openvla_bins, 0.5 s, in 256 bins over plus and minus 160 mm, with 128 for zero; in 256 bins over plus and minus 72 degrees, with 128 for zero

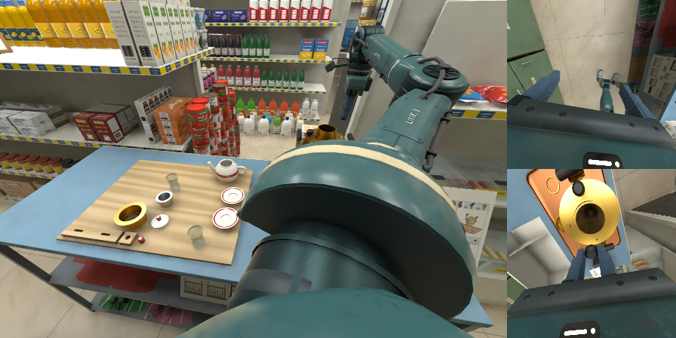R 315 -194 657, -1 79 61, 31 -58 75, 23. L -545 334 -21, 0 79 62, 45 -55 70, 110. Base. Head -63 38. Camera 1384, 0 -79 -62

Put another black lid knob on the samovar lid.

140 154 159 128 99 105 31 128 128 128 128 128 128 255 128 128 128 128 128
